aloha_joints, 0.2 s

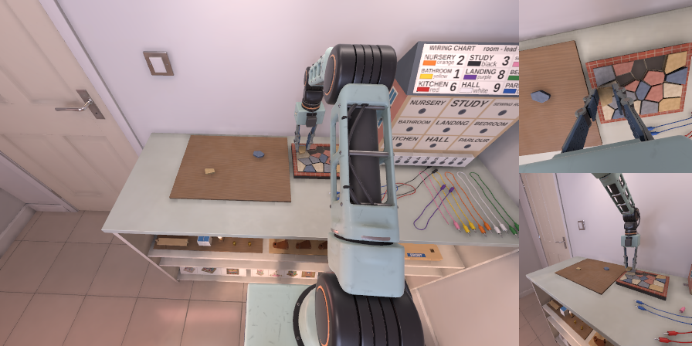R joints 2 56 0 68 -1 57 -6, 652 -22 80, -1 -1 -100, 8 -100 0, 33. Torso joints 437. Base. Camera -5 137 707, 62 2 -78, 3 -100 0
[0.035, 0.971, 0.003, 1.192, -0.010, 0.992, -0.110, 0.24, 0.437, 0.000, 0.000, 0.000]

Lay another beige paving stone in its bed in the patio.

[0.039, 1.008, -0.092, 1.121, 0.079, 1.030, 0.213, 0.20, 0.437, 0.000, 0.000, 0.000]
